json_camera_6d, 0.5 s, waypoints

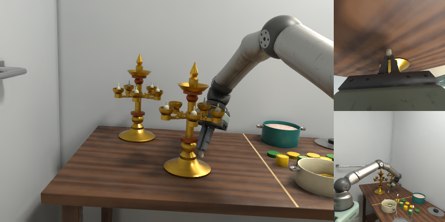R 115 116 1030, -33 92 -21, 81 17 -56, 7. Base. Camera 376, 5 -97 -23
{"arm": {"position": [0.115, 0.116, 1.030], "rotation": [0.475, 0.356, 0.805, 0.814, 0.170, -0.556], "gripper": 0.007}, "base": [0.000, 0.000, 0.000]}

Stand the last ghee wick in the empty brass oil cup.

{"arm": {"position": [0.115, 0.111, 1.029], "rotation": [0.487, 0.344, 0.803, 0.808, 0.171, -0.563], "gripper": 0.004}, "base": [0.000, 0.000, 0.000]}
